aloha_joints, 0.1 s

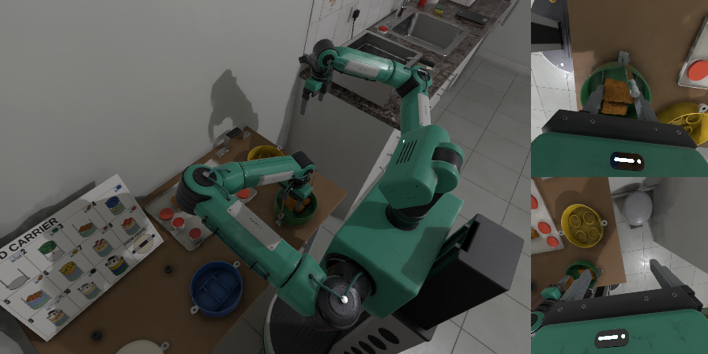R joints 114 60 -92 106 -73 105 -132, 525 -339 310, 0 0 -100, 0 -100 0, 110. L joints 105 7 -107 117 -84 70 15, 378 -64 95, 0 0 -100, 100 -4 0, 56. Torso joints 571. Base. Camera 93 538 1034, 36 -52 -78, -76 -65 8
[1.826, 0.116, -1.859, 2.045, -1.460, 1.230, 0.266, 0.51, 1.998, 1.056, -1.603, 1.852, -1.272, 1.827, -2.310, 1.00, 0.571, 0.000, 0.000, 0.000]

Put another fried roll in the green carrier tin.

[1.812, 0.111, -1.875, 2.044, -1.481, 1.220, 0.275, 0.50, 1.997, 1.055, -1.604, 1.851, -1.273, 1.827, -2.310, 1.00, 0.571, 0.000, 0.000, 0.000]
